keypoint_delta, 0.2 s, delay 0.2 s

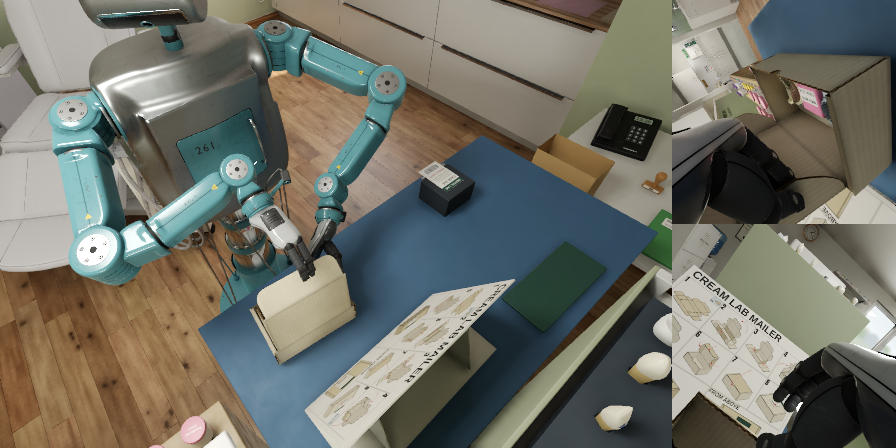R -105 646 419, 27 91 -30, 48 -40 -78, 34, tips 15 22 124, 21 71 125, 4 72 126. L -44 772 460, 50 35 -79, 86 -16 48, 0, tips 16 -38 124, 21 -51 126, 4 -49 125. Base. Camera 898, -5 77 63, 100 6 0

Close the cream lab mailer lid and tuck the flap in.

R534504457449506545457529530t500500500m500500500 L500500500500500499500500499t498474488i498521489m501507495 B500500500
